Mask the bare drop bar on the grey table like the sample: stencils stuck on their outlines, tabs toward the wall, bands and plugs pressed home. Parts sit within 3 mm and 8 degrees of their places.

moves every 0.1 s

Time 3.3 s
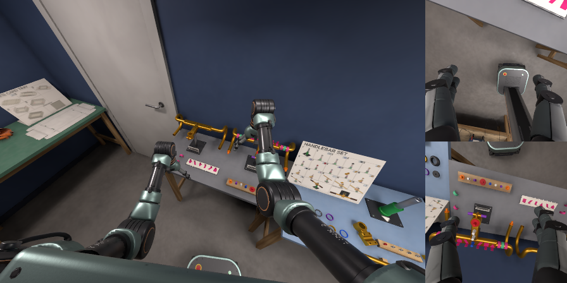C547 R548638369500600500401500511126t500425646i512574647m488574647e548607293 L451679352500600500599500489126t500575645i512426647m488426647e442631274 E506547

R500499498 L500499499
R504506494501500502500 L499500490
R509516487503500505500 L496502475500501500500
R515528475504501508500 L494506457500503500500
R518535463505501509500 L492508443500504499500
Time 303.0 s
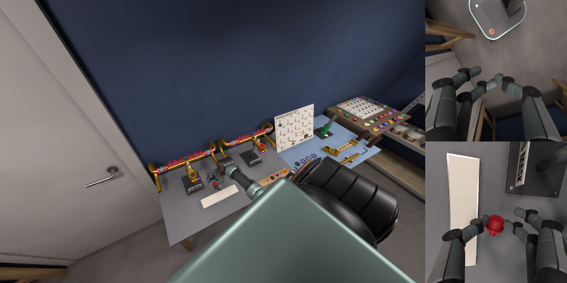C547 R504713358481598503443486581031t500481645i512539647m488519647e559633293 L426690222503600500503500400008t500506644i512467646m488495645e464619155 E462547

R518504511510486464500
R515506509508489469500
R511506507506491476500
R508505504503494483500
R504502501501497491500
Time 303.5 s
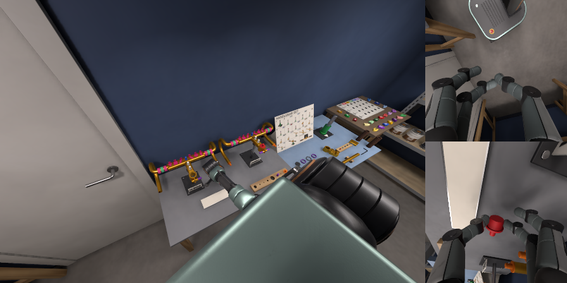C547 R512715362523596514429507570031t500481645i512539647m488519647e543634292 L427690222503600500503500400008t500506644i512467646m488495645e464619154 E462547

R502500500501499496500
R501500499
hold
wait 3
R501500500
hold
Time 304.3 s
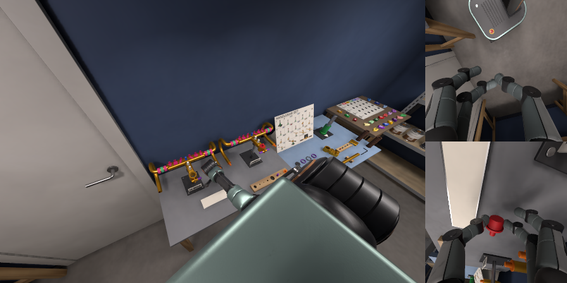C547 R512716362524596514428508569031t500481645i512539647m488519647e542634292 L426690222503600500503500400008t500506644i512467646m488495645e464619154 E462547

hold
hold
R500504499
R500508499
R500510499
R501509500
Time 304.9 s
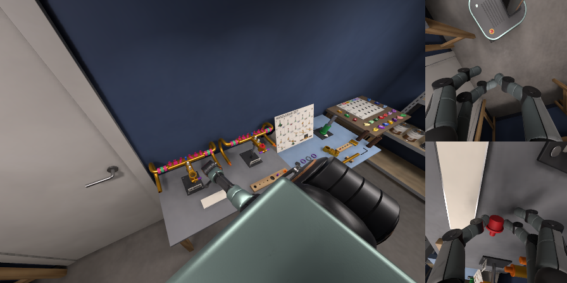C547 R512719363524596514428508569031t500481645i512539647m488519647e541634293 L426690222503600500503500400008t500506644i512467646m488495645e464619154 E462547

R501506499
R501503499
hold
Rt500501500m500499499
Ri500501500
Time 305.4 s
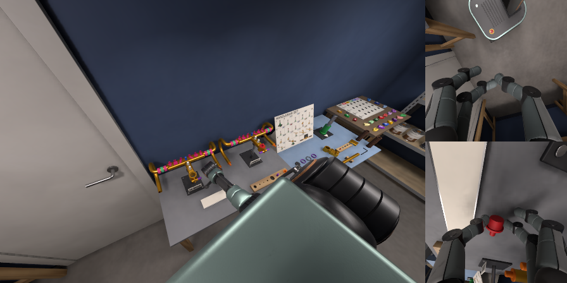C547 R512720363524596515428507569031t500480645i512539646m488519647e540634294 L426690222503600500503500400008t500506644i512467646m488495645e464619155 E462547

Rm500497499
Rt500491500i500492500m500506500
Rt500492499
Rt500493499m500506500
Rt500491499i500496500m500507500
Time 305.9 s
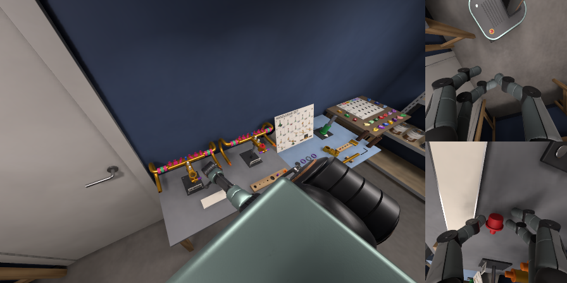C547 R512721362524596515428507569039t500472645i512533646m488525647e540634294 L426690222503600500503500400008t500506644i512467646m488495645e464619155 E462547

Rt500494500i500496500
Ri500496500
Ri500495500m500501500
hold
hold
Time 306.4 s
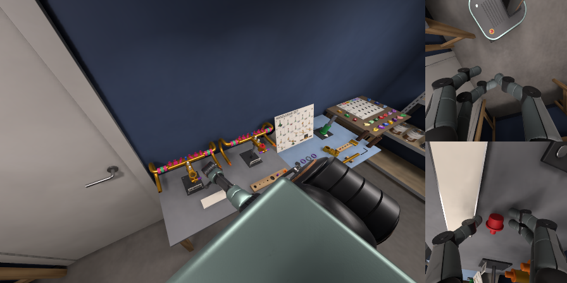C547 R512721362524596514428508569045t500467645i512528646m488530647e540634294 L426690222503600500503500400008t500506644i512467646m488495645e464619154 E462547

hold
R498486498t500504501i500496500m500494500
R496474497500503500500
R496472500502516502500t500505500
R499480504503532505500t500506500
